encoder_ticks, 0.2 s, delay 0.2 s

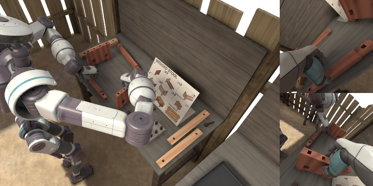R joints 102 59 -106 114 107 -43 -48, 556 -150 161, 2 1 -100, 2 100 1, 11, tips 19 36 153, 29 79 156, 9 55 78. L joints 76 51 -103 141 15 -99 89, 428 160 84, -1 26 -97, -100 0 1, 42, tips 21 -27 153, 30 -90 155, 6 -89 154. Torso joints 532. Base. Camera 53 -945 1323, 37 48 -79, 79 -61 0
3203,2714,836,3343,3270,1562,1507,11,19,36,153,29,79,156,9,55,78,2918,2627,877,3649,2221,922,3058,42,21,-27,153,30,-90,155,6,-89,154,532,0,0,2048

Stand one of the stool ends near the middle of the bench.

3203,2714,836,3343,3270,1562,1508,28,21,24,153,25,94,155,9,53,88,2918,2627,877,3649,2221,922,3058,42,21,-27,153,30,-90,155,6,-89,154,532,0,0,2048
